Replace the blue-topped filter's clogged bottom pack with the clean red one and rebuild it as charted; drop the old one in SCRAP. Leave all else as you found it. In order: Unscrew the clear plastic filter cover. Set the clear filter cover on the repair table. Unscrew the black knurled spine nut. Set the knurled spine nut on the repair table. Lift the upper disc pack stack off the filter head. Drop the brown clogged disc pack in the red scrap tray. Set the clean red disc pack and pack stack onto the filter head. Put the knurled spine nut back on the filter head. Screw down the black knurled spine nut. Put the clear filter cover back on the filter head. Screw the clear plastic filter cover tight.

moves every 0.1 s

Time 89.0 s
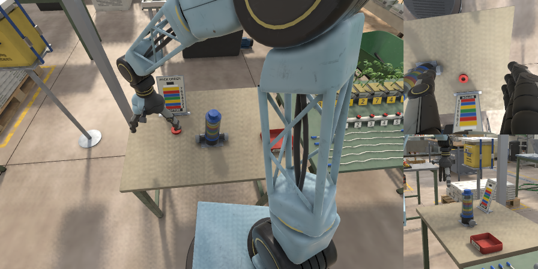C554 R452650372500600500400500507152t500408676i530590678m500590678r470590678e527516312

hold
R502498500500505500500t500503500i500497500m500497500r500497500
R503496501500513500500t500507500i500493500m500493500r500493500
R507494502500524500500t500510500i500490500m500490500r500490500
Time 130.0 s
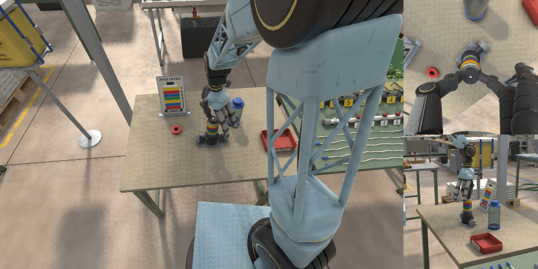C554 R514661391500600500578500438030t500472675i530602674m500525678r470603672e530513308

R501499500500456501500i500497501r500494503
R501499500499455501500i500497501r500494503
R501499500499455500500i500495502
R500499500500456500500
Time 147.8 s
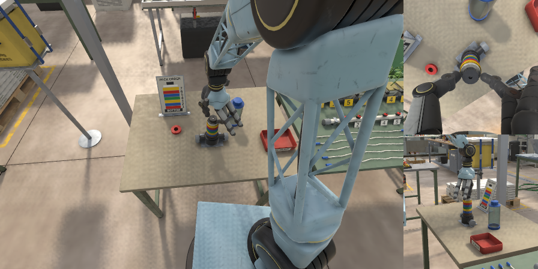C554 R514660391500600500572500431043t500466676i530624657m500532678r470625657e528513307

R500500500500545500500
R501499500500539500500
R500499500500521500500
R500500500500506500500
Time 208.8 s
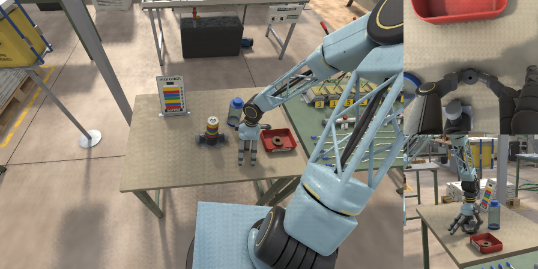C554 R556703382500600501497501400030t500471675i530619662m500524677r470618662e593534336

R500492499499499500500t500514496i500492506m500480493r500492506
R499481500500497500500i500492506r500492506
R499465500500494500500i500492506r500492505
R497453500500492500500i500492505r500492505
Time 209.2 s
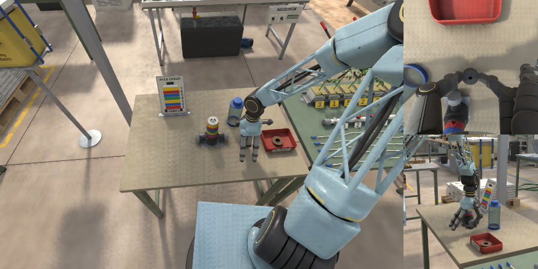C554 R555692382501600500503500400029t500472675i530611668m500524678r470608669e595530329

R495447501500490501500i500494504r500492505
R491446502499489501500i500497502r500492505
R485447503499489500500i500497502r500492504
R479449503499489500500i500498501r500495502
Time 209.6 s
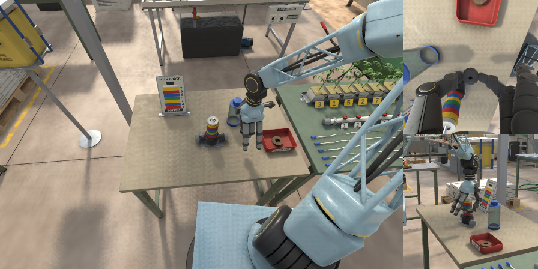C554 R550668383501600500519500402029t500472675i530605672m500524678r470599675e595521313

R471453504500489500500i500499500r500497501
R464459506500489501500r500497501
R456468507499489501500i500498501r500497501
R451478508499489500500i500496502
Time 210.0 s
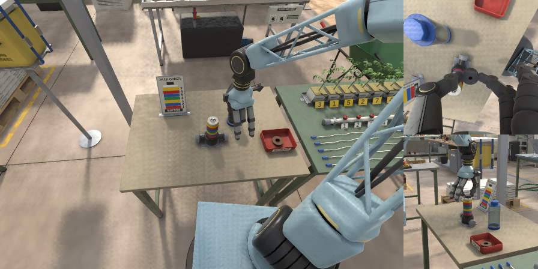C554 R534652385500600500535500406029t500472675i530603673m500524678r470595676e590516308

R449488508500489500500
R450496507500489501500
R460501506500491501500i500496502
R471504505500493501500
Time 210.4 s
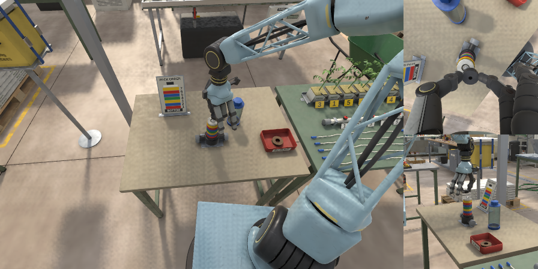C554 R514651388500600500549500413029t500472675i530599675m500524678r470595676e585520318

R482504502500496501500
R490502501500498500500
R495501500
R497501500
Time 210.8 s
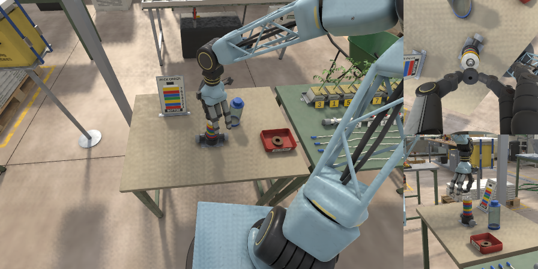C554 R510652389501600500551500414029t500472675i530597676m500524678r470595676e583522323

hold
hold
R504501503
R508503506500500501500
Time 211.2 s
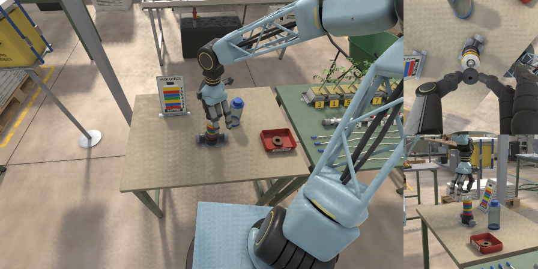C554 R511652390500600500551500414029t500472675i530597676m500524678r470595676e583522323

R510507506
R508510505
R503510502
R500508501
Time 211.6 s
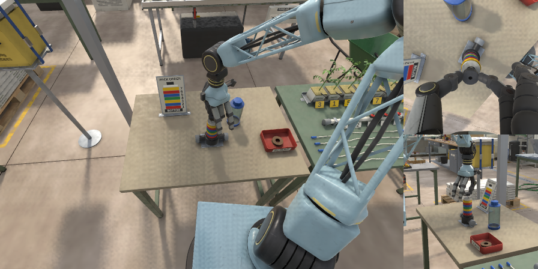C554 R513656391499600500551500414029t500472675i530597676m500524678r470595676e585524325

R500507500
R500506500
R501507499
R501508499
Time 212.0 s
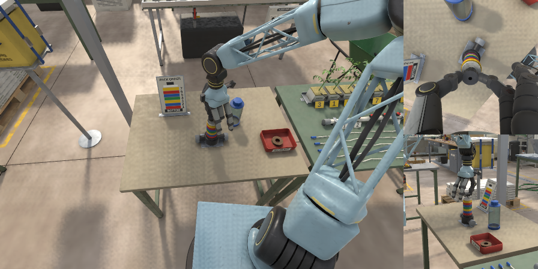C554 R513658392499600500551501414029t500472675i530597676m500524677r470595676e585525327

R501508500
hold
hold
R501504500
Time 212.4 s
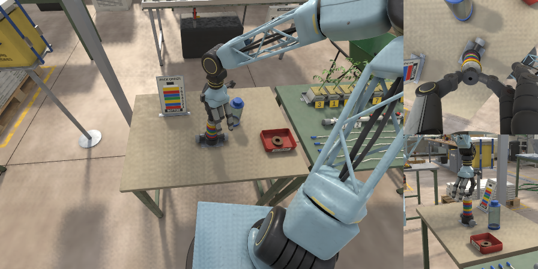C554 R513657392499600500551500414029t500472675i530597676m500524676r470595676e585525327

R501501500
hold
R500502500
hold
